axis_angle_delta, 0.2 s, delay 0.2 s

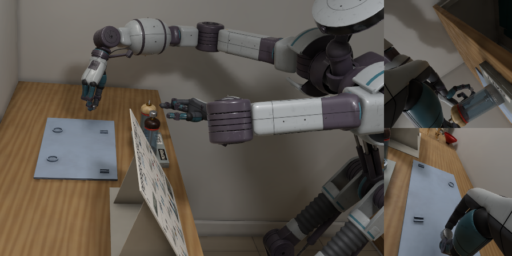R 812 -444 90, 1 -1 -100, 60 80 0, 8, tips 22 39 153, 23 80 155, 9 55 83. L 570 -289 133, 100 1 0, -1 100 1, 43, tips 22 -14 153, 22 -101 155, 8 -54 93. Base. Camera 1065 1231 809, -33 -85 -42, -94 30 13

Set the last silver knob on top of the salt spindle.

right position: -5.9 5.8 5.0; rotation: 0.01 0.01 1.00 14.5; gripper: 0.0; thumb: 0.1 0.8 -0.2; index: 0.1 -0.7 -0.2; middle: 0.0 0.1 -0.4
left position: 0.0 0.0 0.0; gripper: 4.3; thumb: 0.0 0.0 0.0; index: 0.0 0.1 0.0; middle: 0.0 0.0 0.0
base: 0.0 0.0 0.0
